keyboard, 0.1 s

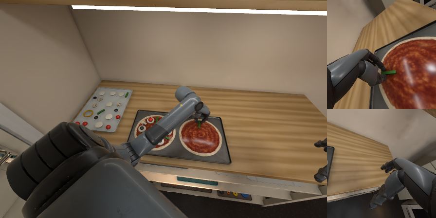R 446 358 129, 0 100 0, 71 0 71, 96, tips 17 -13 122, 29 106 123, 6 107 125, -18 107 121. L 201 568 425, 1 100 0, -98 0 -22, 0, tips 17 -35 123, 25 -59 124, 6 -44 66, -13 -42 59. Base. Head 38 48. Camera 1452, 0 74 67, 100 0 0

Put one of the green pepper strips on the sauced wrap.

L> z2 index 0 -2 0
